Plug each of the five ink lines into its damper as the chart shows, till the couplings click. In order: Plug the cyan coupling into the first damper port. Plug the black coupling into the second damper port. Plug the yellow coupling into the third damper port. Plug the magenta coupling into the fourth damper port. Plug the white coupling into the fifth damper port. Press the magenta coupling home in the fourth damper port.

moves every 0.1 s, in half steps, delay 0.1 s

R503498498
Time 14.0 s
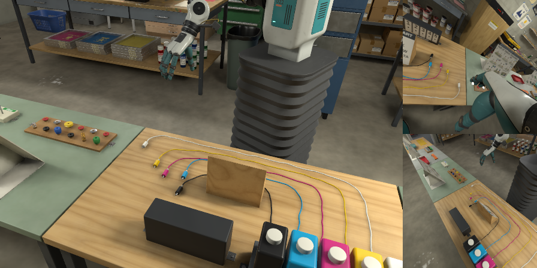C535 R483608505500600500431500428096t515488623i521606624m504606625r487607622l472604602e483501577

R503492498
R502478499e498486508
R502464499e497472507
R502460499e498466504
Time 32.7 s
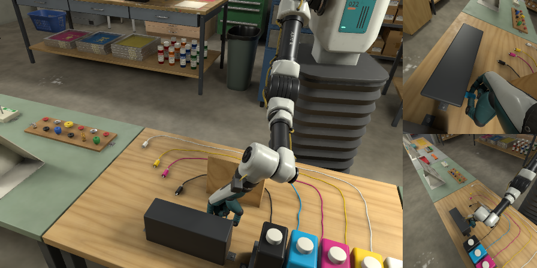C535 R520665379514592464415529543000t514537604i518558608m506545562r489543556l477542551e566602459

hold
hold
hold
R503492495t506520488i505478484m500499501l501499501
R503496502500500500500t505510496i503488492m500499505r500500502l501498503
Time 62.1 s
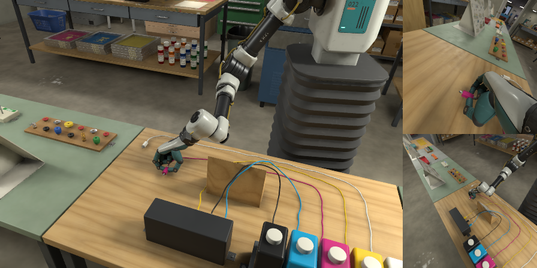C535 R474671441492595471405501530001t518535605i518558607m507545563r490541557l478541552e534609520

R533460412496506483500t501509495i501491496r500501499l500501499
R540480398496506479500i499491495r499502500
R540490393495506478500t503510495i496491495m500500501
R541494396494506480500
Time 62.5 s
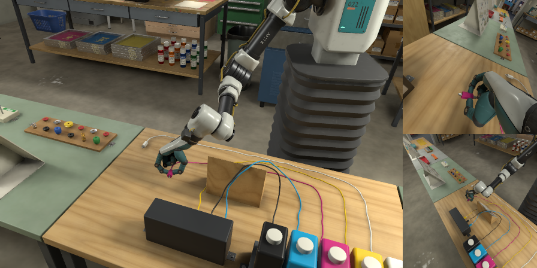C535 R480663428500595469406510533002t516535606i522558607m507545561r490542555l478542550e536610506

R540496398494506480500
R535498409495504485500l500499501
R529502422496502491500t503513492i501489494
R525508440497502493500t503516490i502487492
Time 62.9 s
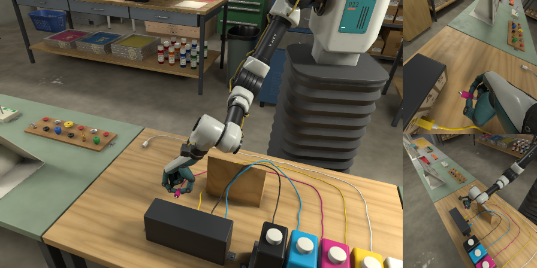C535 R488663406512593465410526536002t517534606i520558607m507545562r490543555l478543550e543609484

R519508458t502512493i501490495l501500500
R513506475t502510494i502492496
R506500490
hold
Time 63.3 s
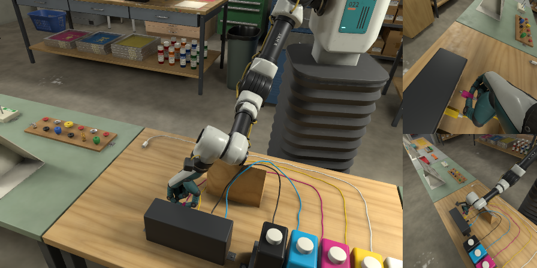C535 R493665394516592464412530537002t518534606i518558607m507545562r490543556l478542551e548605473

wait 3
R501496503
hold
R502494504
hold
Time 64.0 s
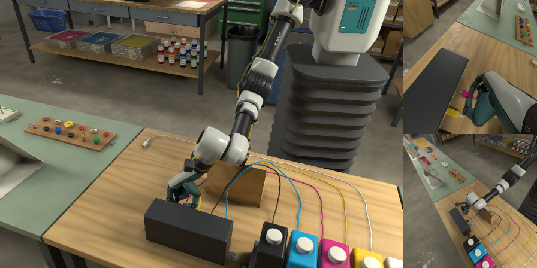C535 R493665394516592464412530537002t519534606i520558607m507545562r490543556l478542551e548605473

hold
hold
R501496498500496500500
R501496494500492500500
R501494491
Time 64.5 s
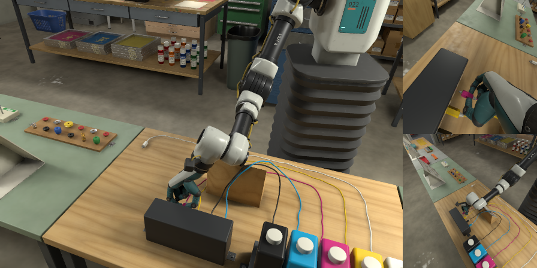C535 R493665394516592464411530536002t519534606i520558607m507545562r490543556l478542551e548605473

R501494491
R502496489
R503498488
R502496485
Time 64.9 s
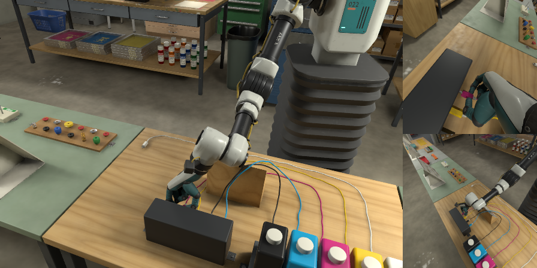C535 R493665391517592464411530534002t519535605i520558607m507545562r490543556l478542551e548604471

R501492484t502513493i501489494
R498492480t502515492i502486493
R496492479t503517490i503484491
R496492479t504519489i504482490
